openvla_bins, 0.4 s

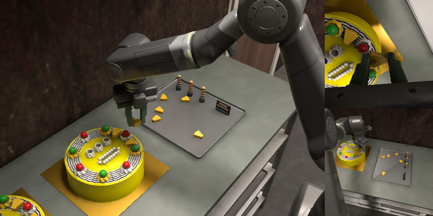R -75 34 998, -2 77 64, 93 -21 29, 28. Base. Camera 813, 3 -77 -64

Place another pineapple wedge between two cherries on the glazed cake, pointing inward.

63 151 88 128 119 123 65 128 128 128
